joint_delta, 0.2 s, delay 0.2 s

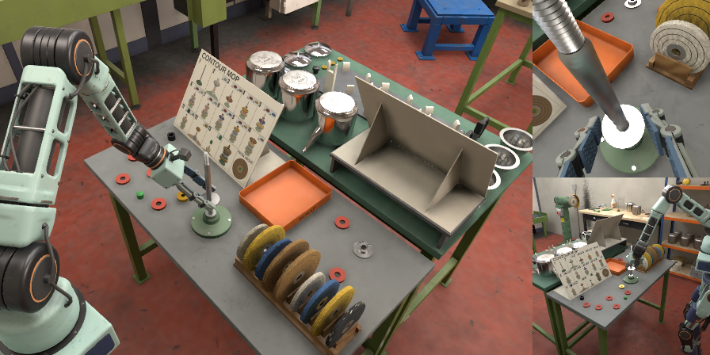R joints -31 51 -1 107 -74 40 146, 545 94 120, 41 -49 -77, -76 -65 1, 56. Torso joints 434. Base. Camera -34 -514 1046, 57 40 -71, 61 -79 4

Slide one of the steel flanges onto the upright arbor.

R485560482479467476555490 B500500500
